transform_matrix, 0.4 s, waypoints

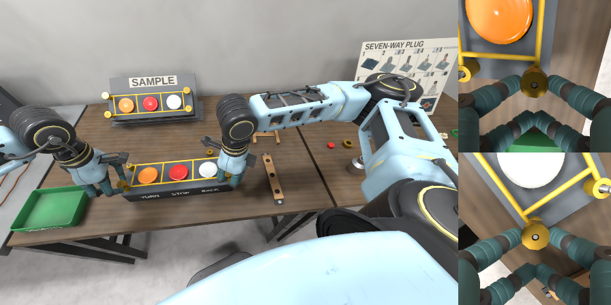R 333 -140 94, 0 0 -100, 62 -78 0, 19, tips 18 -17 131, 19 18 131, -19 6 127, -19 -6 127. L 443 176 93, 0 -1 -100, -97 24 0, 19, tips 19 17 131, 19 -18 131, -19 -6 127, -19 6 127. Base. Camera 120 -30 529, 54 -24 -80, -41 -91 0
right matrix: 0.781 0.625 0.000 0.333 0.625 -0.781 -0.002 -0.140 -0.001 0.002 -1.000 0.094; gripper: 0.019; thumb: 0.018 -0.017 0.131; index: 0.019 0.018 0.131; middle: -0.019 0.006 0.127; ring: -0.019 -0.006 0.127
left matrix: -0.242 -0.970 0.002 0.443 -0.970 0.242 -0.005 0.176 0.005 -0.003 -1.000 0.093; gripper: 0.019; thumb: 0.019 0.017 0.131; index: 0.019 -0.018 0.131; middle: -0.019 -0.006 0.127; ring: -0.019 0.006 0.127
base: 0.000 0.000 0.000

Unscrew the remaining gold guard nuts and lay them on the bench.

right matrix: -0.252 0.968 -0.001 0.353 0.968 0.252 0.000 -0.147 0.000 -0.001 -1.000 0.093; gripper: 0.004; thumb: 0.018 -0.004 0.126; index: 0.019 -0.002 0.123; middle: -0.019 0.000 0.124; ring: -0.019 0.000 0.124
left matrix: 0.785 -0.619 -0.005 0.424 -0.619 -0.785 -0.008 0.169 0.001 0.009 -1.000 0.094; gripper: 0.005; thumb: 0.019 0.005 0.126; index: 0.019 0.002 0.123; middle: -0.019 0.001 0.123; ring: -0.019 -0.002 0.123
